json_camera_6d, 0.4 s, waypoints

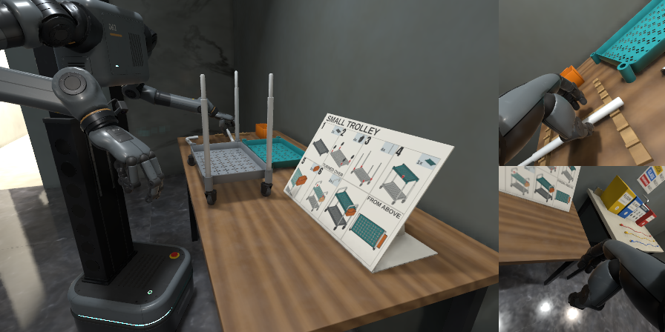R -224 49 558, -1 94 35, 90 16 -40, 50, tips 17 13 123, 27 80 125, 6 80 125, -13 40 66. L -105 -187 1544, 23 89 39, -95 29 -9, 36, tips 17 -21 123, 26 -73 125, 6 -73 124, -13 -40 67. Base. Camera 413, 0 -94 -35
{"right": {"position": [-0.224, 0.049, 0.558], "rotation": [0.426, -0.311, 0.849, 0.904, 0.156, -0.397], "gripper": 0.050, "thumb": [0.017, 0.013, 0.123], "index": [0.027, 0.080, 0.125], "middle": [0.006, 0.080, 0.125], "ring": [-0.013, 0.040, 0.066]}, "left": {"position": [-0.105, -0.187, 1.544], "rotation": [0.194, 0.352, -0.916, -0.953, 0.288, -0.091], "gripper": 0.036, "thumb": [0.017, -0.021, 0.123], "index": [0.026, -0.073, 0.125], "middle": [0.006, -0.073, 0.124], "ring": [-0.013, -0.040, 0.067]}, "base": [0.000, 0.000, 0.000]}

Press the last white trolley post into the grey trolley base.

{"right": {"position": [-0.225, 0.049, 0.558], "rotation": [0.426, -0.311, 0.849, 0.904, 0.156, -0.397], "gripper": 0.050, "thumb": [0.016, 0.013, 0.123], "index": [0.026, 0.080, 0.125], "middle": [0.006, 0.080, 0.125], "ring": [-0.013, 0.041, 0.066]}, "left": {"position": [-0.105, -0.162, 1.551], "rotation": [0.194, 0.353, -0.915, -0.953, 0.288, -0.091], "gripper": 0.027, "thumb": [0.017, -0.026, 0.123], "index": [0.026, -0.068, 0.125], "middle": [0.006, -0.069, 0.124], "ring": [-0.013, -0.040, 0.066]}, "base": [0.000, 0.000, 0.000]}
